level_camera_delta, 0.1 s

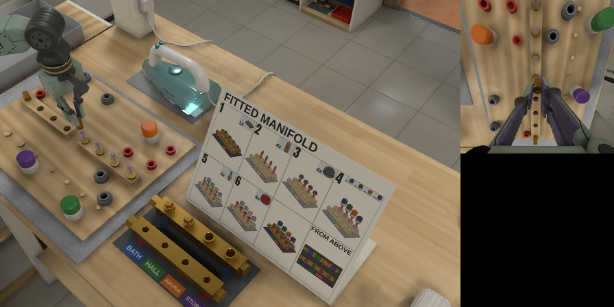R -390 843 845, -1 100 1, -64 0 -76, 14. Base. Camera 981, -1 76 65, 100 1 0

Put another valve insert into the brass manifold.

R543495463500500500487
